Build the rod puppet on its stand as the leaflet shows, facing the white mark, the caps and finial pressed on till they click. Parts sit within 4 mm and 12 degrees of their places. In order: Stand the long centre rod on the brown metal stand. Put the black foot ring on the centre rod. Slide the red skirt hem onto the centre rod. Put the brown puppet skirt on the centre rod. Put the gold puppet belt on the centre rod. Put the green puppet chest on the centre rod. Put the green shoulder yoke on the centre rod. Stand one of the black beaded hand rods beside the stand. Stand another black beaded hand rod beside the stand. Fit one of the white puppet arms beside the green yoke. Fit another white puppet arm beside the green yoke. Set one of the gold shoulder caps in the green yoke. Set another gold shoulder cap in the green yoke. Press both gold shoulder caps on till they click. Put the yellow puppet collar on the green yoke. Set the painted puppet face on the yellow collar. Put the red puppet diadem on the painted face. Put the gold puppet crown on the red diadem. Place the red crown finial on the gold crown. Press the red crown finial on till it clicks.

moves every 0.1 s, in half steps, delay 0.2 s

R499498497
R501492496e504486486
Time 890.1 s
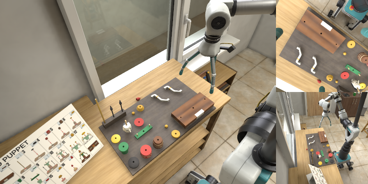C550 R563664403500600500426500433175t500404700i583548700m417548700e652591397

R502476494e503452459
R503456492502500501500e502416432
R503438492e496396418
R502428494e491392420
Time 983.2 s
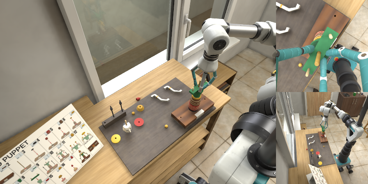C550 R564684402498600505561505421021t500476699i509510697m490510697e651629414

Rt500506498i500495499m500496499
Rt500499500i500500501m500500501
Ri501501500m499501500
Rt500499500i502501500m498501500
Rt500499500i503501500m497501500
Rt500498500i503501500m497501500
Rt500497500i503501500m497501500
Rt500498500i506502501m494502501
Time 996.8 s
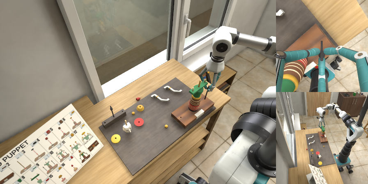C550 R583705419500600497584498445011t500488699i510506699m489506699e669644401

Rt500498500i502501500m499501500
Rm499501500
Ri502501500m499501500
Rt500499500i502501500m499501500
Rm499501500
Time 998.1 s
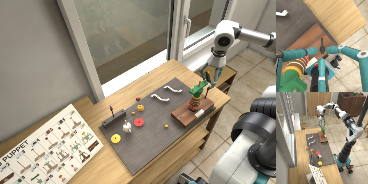C550 R583692419500600497584499445019t500484699i514508699m486508699e666639404

R388386474501504498500
R358426469501506498500
R340464467500508500500
R331498466500510500500
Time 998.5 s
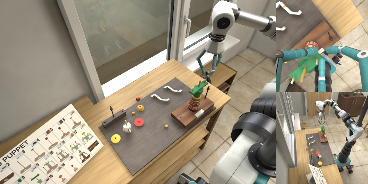C550 R570671417500600498583498444019t500484699i514508699m486508699e652620412

R331520466501510503500
R332534464501510503500
R332540464502510504500e349458523
R332542464502510501500e343466517
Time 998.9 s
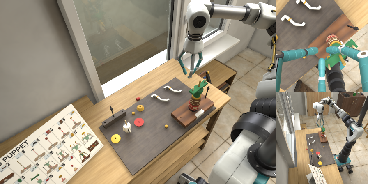C550 R544670412501600498580498440019t500484699i514508699m486508699e627607419

R331542466503510502500e340474507
R331542466502510504500e340486500
R333542467502512504500
R333540467502512504500
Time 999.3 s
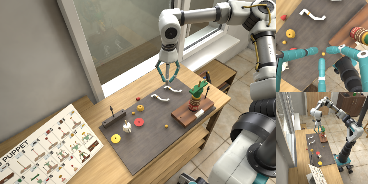C550 R517677407502600498577498436019t500484699i514508699m486508699e600601421

R333540467501510503500
R333540467502510501500
R333542467503510502500
R337542467503510502500e349536446
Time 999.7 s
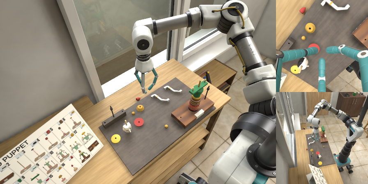C550 R490684402501600499573498431019t500484699i514508699m486508699e573603417

R344542467502510504500e356540439
R363538472
R384534476
R411530482502502504500
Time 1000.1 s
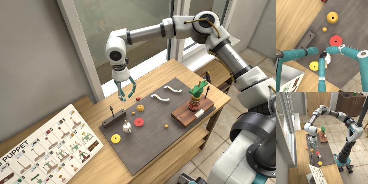C550 R467690398501600499569499428019t500484699i514508699m486508699e554607410

R437526487
R462518492
R482510495
hold
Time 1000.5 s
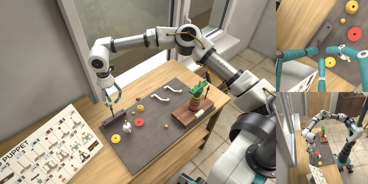C550 R450696394500600499568499427019t500484699i514508699m486508699e538614401

hold
hold
hold
R501514496
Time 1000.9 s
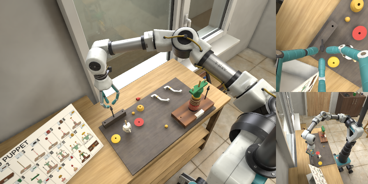C550 R448697394500600500568500427019t500484699i514508699m486508699e538615401

R501530496
R501546496501502498500
R501550496
R499542497
R501532496500500500500
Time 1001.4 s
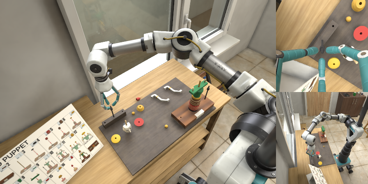C550 R448702394500600500568500426019t500484699i514508699m486508699e537618401

R499518497
R501508496
hold
hold
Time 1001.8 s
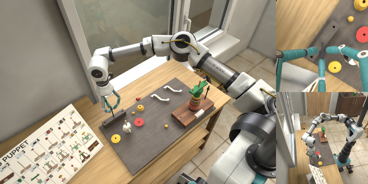C550 R448707394500600500567500426019t500484699i514508699m486508699e536620401

hold
hold
Rt500504500i496498500m504498500
hold
Rt500504500i496498500m504498500
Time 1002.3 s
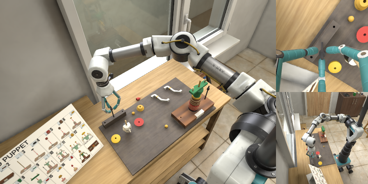C550 R448707394500600500567500426019t500484699i514508699m486508699e536620401

Rt500504500i496498500m504498500
Rt500502499i496497498m504498498
Rt500507497i489493495m510494495
Rt500512495i483490492m516491492
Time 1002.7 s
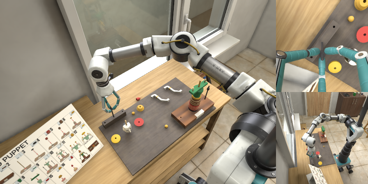C550 R448707394500600500567500426011t500489699i511506700m490506700e536620401

Rm516491493
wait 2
R499486497
R499466497
R507440497
R522420495
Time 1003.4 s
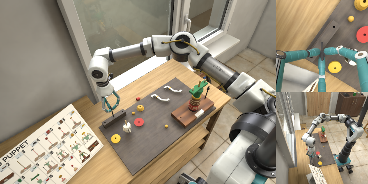C550 R448707394500600500567500426009t500489698i510505699m491505698e537619401

R555422493500504500500
R598442490500510500500
R636466486500518500500e615440559
R659484484500522500500
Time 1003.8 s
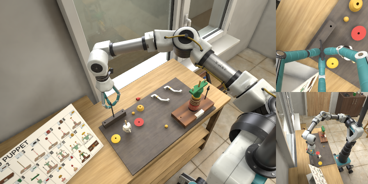C550 R453696394500600500567500425008t500490698i510505699m491505698e544611404

R667492483500524500500
R668496481499526497500
R667498483499526497500
R665498482499526497500
